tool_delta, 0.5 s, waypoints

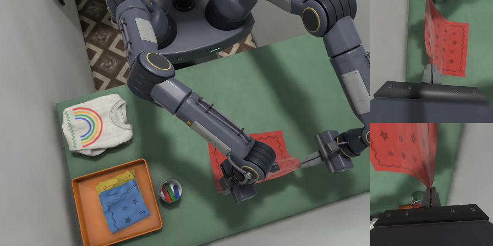R 119 827 11, -19 94 -27, 34 -20 -92, 2. L 361 827 89, -48 84 -25, -19 18 97, 2. Base. Camera 984, 0 97 25, 100 0 0

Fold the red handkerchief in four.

R496509503496501500501 L502491502504499501501 B500500500
